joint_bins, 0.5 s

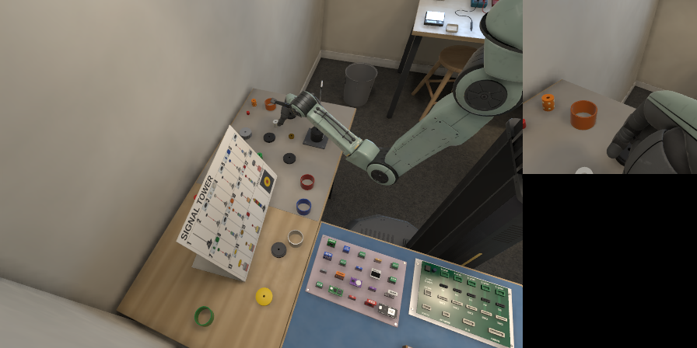R joints 20 11 103 -25 -78 72, 618 -270 64, 42 3 -91, 6 -100 0, 29, tips 19 23 148, 20 90 150, 8 52 90, -14 48 79. Torso joints 617. Base. Camera 327 593 960, 26 -51 -82, -94 -32 -9

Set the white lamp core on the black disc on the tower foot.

126 134 101 124 146 140 42 128 130 128 128 124 128 128 128 128 128 128 128 128 128 128 128
